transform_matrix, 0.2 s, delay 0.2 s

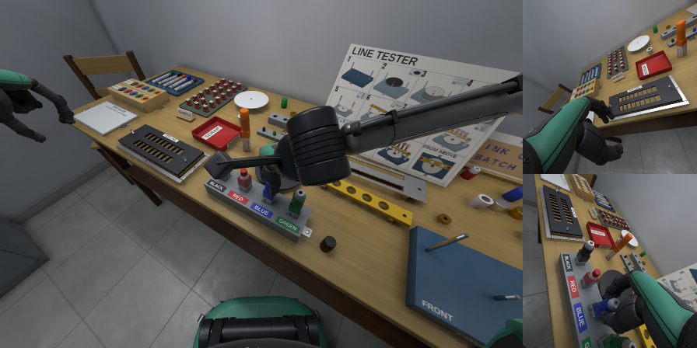R 393 -30 112, -2 1 -100, 99 16 -2, 19, tips 14 29 124, 24 62 125, 6 65 125, -10 41 57, -21 41 52. L 485 425 206, 0 0 -100, -98 19 0, 47, tips 15 -16 124, 24 -77 125, 7 -78 126, -10 -40 66, -21 -39 60. Base. Camera 167 -2 429, 63 -2 -78, -3 -100 1
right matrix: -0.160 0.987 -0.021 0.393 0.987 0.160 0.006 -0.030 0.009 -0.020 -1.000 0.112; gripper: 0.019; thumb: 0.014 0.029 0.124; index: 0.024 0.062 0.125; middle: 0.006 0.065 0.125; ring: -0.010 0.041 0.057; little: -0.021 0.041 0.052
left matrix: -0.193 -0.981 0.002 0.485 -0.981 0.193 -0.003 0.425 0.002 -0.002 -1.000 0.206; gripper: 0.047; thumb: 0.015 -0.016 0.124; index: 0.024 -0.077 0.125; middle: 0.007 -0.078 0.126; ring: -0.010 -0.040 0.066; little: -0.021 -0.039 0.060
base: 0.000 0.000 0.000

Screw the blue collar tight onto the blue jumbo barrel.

right matrix: 0.644 0.765 -0.013 0.394 0.765 -0.644 -0.003 -0.031 -0.011 -0.008 -1.000 0.112; gripper: 0.004; thumb: 0.018 0.042 0.120; index: 0.023 0.055 0.123; middle: 0.006 0.057 0.123; ring: -0.010 0.042 0.057; little: -0.022 0.042 0.051
left matrix: -0.193 -0.981 0.002 0.485 -0.981 0.193 -0.003 0.425 0.003 -0.003 -1.000 0.205; thumb: 0.016 -0.016 0.124
